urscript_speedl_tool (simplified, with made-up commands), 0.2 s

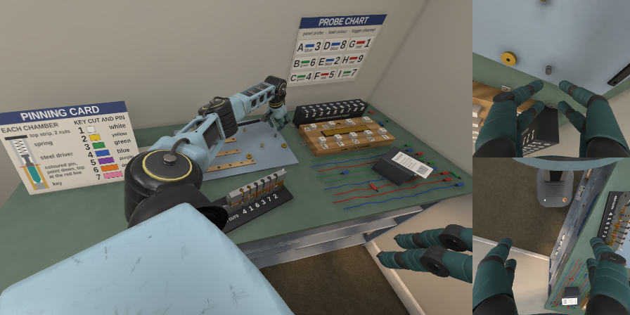R 219 212 -1, 0 100 0, -51 0 86, 112, tips 19 -66 131, 19 66 131, -19 66 131, -19 -66 131. L 200 498 678, 26 94 21, -66 1 76, 22, tips 18 19 131, 19 -19 131, -19 -19 131, -19 19 131. Base. Head 59 47. Camera 577, 0 73 68, 100 0 0

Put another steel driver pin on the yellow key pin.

right: speedl(in_tool([0.000, 0.000, 0.000, 0.00, 0.00, 0.00]), a=5)
right: rq_move(0)
right: set_thumb([0.000, 0.000, 0.000])
right: set_index([0.000, 0.000, 0.000])
right: set_middle([0.000, 0.000, 0.000])
right: set_ring([0.000, 0.000, 0.000])
left: speedl(in_tool([0.000, 0.001, 0.002, 0.00, 0.00, 0.00]), a=5)
left: rq_move(204)
left: set_thumb([0.000, 0.000, 0.000])
left: set_index([0.000, 0.000, 0.000])
left: set_middle([0.000, 0.000, 0.000])
left: set_ring([0.000, 0.000, 0.000])
set_base([0.000, 0.000, 0.00])
set_head([0.00, 0.00])
